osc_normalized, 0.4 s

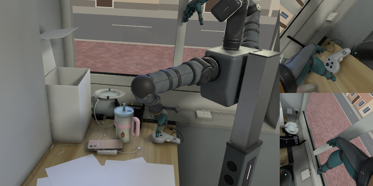R 360 -108 557, 0 0 -100, 100 0 0, 96, tips 15 -12 123, 21 106 124, 4 106 125, -13 107 122, -28 104 102. L 235 185 69, 0 0 -100, -48 88 0, 96, tips 15 12 123, 21 -106 124, 4 -106 125, -13 -107 122, -28 -104 102. Camera -508 961 712, 70 -59 -39, -63 -77 4

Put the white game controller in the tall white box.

[0.000, 0.000, 0.000, 0.000, 0.000, 0.000, -1.00, 0.000, 0.000, 0.000, 0.000, 0.000, 0.000, 0.000, 0.000, 0.000, 0.000, 0.000, 0.000, 0.000, 0.000, 0.000, 0.002, -0.002, -0.045, 0.000, 0.000, 0.000, -1.00, 0.000, -0.012, 0.006, 0.000, 0.019, 0.006, 0.000, 0.019, 0.000, 0.000, 0.019, 0.000, 0.000, 0.012, 0.006]
